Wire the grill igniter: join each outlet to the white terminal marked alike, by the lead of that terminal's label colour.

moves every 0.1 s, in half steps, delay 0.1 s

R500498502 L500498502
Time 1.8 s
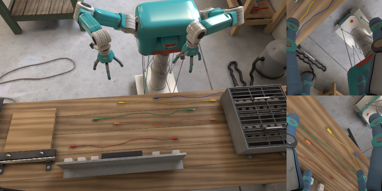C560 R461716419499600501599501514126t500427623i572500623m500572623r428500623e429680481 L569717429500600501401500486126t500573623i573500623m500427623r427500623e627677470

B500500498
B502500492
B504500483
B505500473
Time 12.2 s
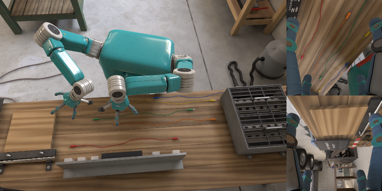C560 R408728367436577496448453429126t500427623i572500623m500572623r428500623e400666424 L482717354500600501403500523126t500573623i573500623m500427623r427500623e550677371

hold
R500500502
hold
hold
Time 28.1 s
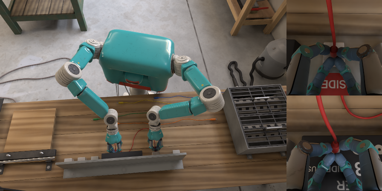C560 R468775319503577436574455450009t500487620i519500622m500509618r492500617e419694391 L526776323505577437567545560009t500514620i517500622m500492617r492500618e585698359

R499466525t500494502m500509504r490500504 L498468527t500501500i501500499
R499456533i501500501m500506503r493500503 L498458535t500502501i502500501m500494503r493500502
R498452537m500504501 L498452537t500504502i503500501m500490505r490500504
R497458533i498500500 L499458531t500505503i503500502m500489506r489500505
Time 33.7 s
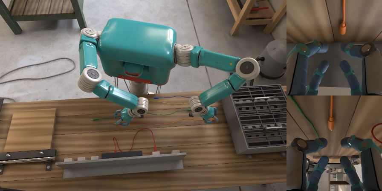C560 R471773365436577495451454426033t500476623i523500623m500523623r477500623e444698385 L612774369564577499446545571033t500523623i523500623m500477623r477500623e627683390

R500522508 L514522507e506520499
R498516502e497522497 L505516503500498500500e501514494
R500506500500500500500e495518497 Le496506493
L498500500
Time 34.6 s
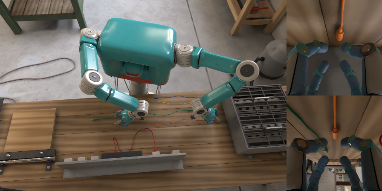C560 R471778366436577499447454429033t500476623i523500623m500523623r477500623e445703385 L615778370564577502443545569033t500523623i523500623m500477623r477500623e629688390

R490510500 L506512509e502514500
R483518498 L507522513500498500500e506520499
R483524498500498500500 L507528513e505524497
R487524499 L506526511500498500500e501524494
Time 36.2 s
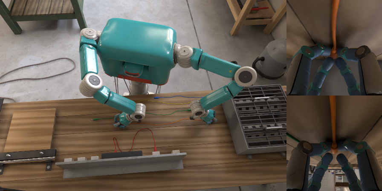C560 R468787365436576498448454428012t500486622i515500622m500511620r491500620e443708384 L616788373564577503442546568006t500513622i515500622m500494618r492500618e631696388

R502490502t500522485i467500474 L498488502m500522481r522500481
R502476502 L498470502m500521483r521500483
R502460502t500515490i473500482m500484490r515500489 L494456501t500483490i474500482m500514490r515500490
R507446503t500512493i476500485m500487492r512500492 L494460501t500486491i477500485m500512492r512500492
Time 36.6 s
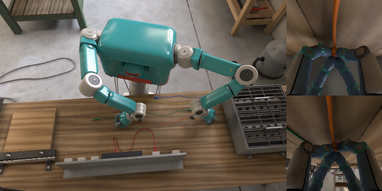C560 R468784365436577498448454428004t500489620i514500622m500507617r498500616e443707384 L616784373564577503442545568003t500512621i514500621m500496616r494500617e631695390

R511438502 L494470501
R513436501 L497484503t500485491r513500491
R511436502t500510494i479500487m500490493r509500493e504454507
R508450500t500505497i485500492m500496498r503500498e510458508 L500496500
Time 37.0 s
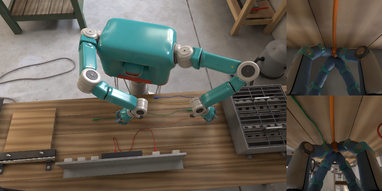C560 R470771365436577498448454428005t500489620i515500622m500507618r497500617e443699385 L615779373564577503442545568004t500513621i514500622m500496617r494500617e632693393

R506468501e507478505
R504484501i486500493
Ri485500492m500494497
L500498502
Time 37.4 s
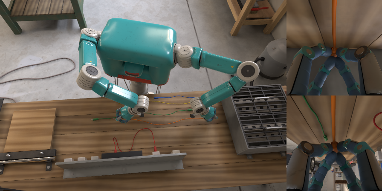C560 R472765365436577498448454428008t500488621i515500622m500509619r497500617e444693386 L614779373564577503442545568004t500513621i514500622m500496617r494500617e632693393

hold
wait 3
R500500502
hold
hold
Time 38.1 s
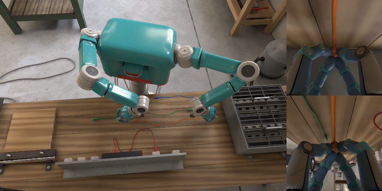C560 R472766365436577498448454428008t500488621i515500622m500509619r497500617e444693386 L615779373564577503442545568004t500513621i514500622m500496617r494500617e632693393

hold
R495496497500496500500 L487496499500502500500
R489496494500490500500 L472494494500508500500
R482496492500486500500 L450492488500514500500
R475496489500480500500 L431490486500520500500
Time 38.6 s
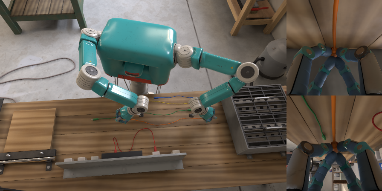C560 R471766364436577496450454426008t500488621i515500622m500509619r497500617e443693386 L612779372564577502444545570004t500513621i514500622m500496617r494500617e631693391

R470496484500474500500 L412490483500526500500
R465494481500472500500 L399488479500530500500e426504416
R463496480500470500500 L395488478500530500500e412502417
R461496480500468500500 L397486478498530500500
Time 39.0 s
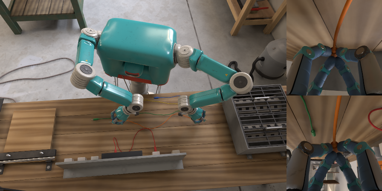C560 R464765361437577485464455418008t500488621i515500622m500509619r497500617e436690386 L594777368563577490458545579004t500513621i514500622m500496617r494500617e619694375

R461494480498466498500 L397486478498530500500
R461494480498466498500 L397486480500530500500
R460494478500466500500 L397486480500532500500
R460494478500468500500 L397488478500532500500
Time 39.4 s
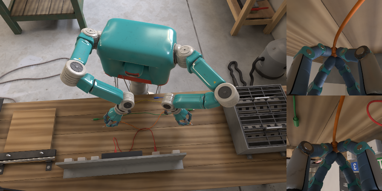C560 R456765356444577469485454412008t500488621i515500622m500509619r497500617e426686387 L571775362560576475477546586004t500513621i514500622m500496617r494500617e599695361

R459494480500468500500 L397488478500532500500e404492472
R459494480500468500500 L397486478500532500500e398472482
R459496480498468500500 L399486479500530500500e406474490
R460496478498466500500 L399486479500530500500e419486495
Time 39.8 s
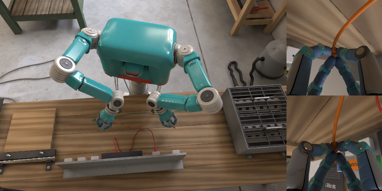C560 R447764350453577457507455411008t500488621i515500622m500509619r497500617e415682390 L549772356552576462499545589004t500513621i514500622m500496617r494500617e578693355

R460494478500466500500 L399486477500532502500e428496499
R460492478500468500500 L399486477500532502500e433498503
R458494478498468500500 L399486479498530500500e435496504
R458494478498466500500 L399486479500530500500
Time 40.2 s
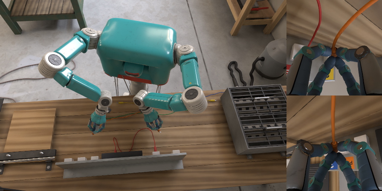C560 R439764345465577447529455416008t500488621i515500622m500509619r497500617e403680395 L526770350541577451519545587004t500513621i514500622m500496617r494500617e561691354

R458494478500466500500 L399486477500532500500
R461494480500468500500 L401486477498532500500
R459494480498468500500 L401486479498532500500
R458494478498468500500 L399486479500532500500
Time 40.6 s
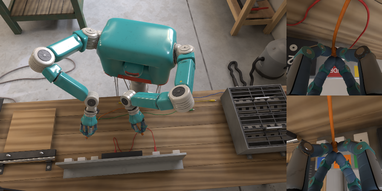C560 R430763340479577439549455426008t500488621i515500622m500509619r497500617e391679402 L504768345529577443539545580004t500513621i514500622m500496617r494500617e547691357

R458494478500468500500 L399486477500530500500
R462494476500470500500 L403486476500530500500
R468496474500474500500 L408488475500530500500t500483489i473500481m500515489r516500488
R474498475500476500500 L420490473498526500500t500484490i475500483m500514490r515500490
